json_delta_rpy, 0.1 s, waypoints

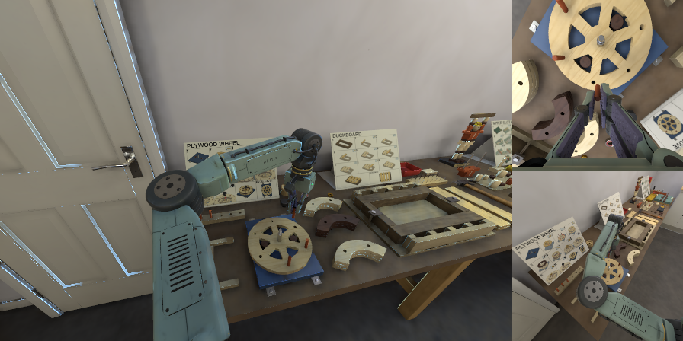R 670 -256 119, 0 1 -100, 76 65 0, 9. Base. Camera 244 -20 534, 85 -19 -49, -21 -98 0

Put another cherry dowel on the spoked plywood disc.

{"arm": {"position": {"x": -4.3, "y": -10.3, "z": -31.2}, "rotation": {"roll": -0.8, "pitch": 0.0, "yaw": 0.0}, "grip": 0.06}, "base": {"forward": 0.2, "left": -0.1, "turn_left": 0.0}}
